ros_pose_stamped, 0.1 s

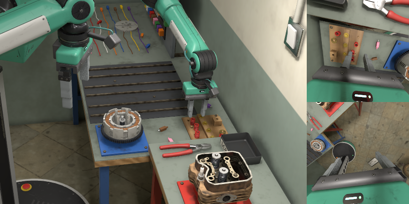R 394 -424 502, 0 0 -100, 0 -100 0, 110. L 639 125 104, -1 0 -100, -91 -41 1, 36. Base. Camera 728 -1354 1138, -14 82 -56, 98 20 5
right_pose: {position: {x: 0.3944, y: -0.4241, z: 0.5021}, orientation: {x: -1.000, y: 0.000, z: 0.001, w: 0.001}}
right_gripper: {position: 0.1100}
left_pose: {position: {x: 0.6390, y: 0.1250, z: 0.1036}, orientation: {x: 0.840, y: -0.542, z: -0.003, w: 0.005}}
left_gripper: {position: 0.0363}
base: {forward: 0.0000, left: 0.0000, turn_left: 0.000}

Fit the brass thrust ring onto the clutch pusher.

right_pose: {position: {x: 0.3943, y: -0.4240, z: 0.5021}, orientation: {x: -1.000, y: 0.000, z: 0.001, w: 0.000}}
left_pose: {position: {x: 0.6911, y: 0.1417, z: 0.0901}, orientation: {x: 0.840, y: -0.542, z: 0.000, w: 0.003}}
base: {forward: -0.0001, left: 0.0002, turn_left: 0.000}
